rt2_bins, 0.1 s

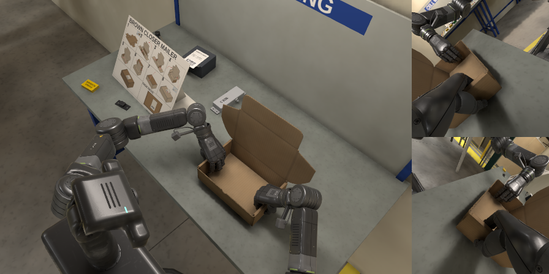R 495 -78 31, 0 0 -100, -19 98 0, 3, tips 15 34 124, 20 52 124, 4 51 125, -13 49 121, -28 50 109. L 480 179 21, -1 1 -100, 8 100 1, 7, tips 18 -40 125, 23 -62 127, 2 -61 125, -13 -54 118, -26 -51 107. Base. Camera 19 -314 1107, 40 45 -80, 75 -66 0

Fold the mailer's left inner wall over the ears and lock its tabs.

0 128 128 128 128 128 128 255 127 114 139 129 138 135 128 130 130 128 130 129 128 128 128 128 128 128 127 131 127 255 130 132 130 127 136 127 129 132 128 127 116 134 126 125 130 128 128 128
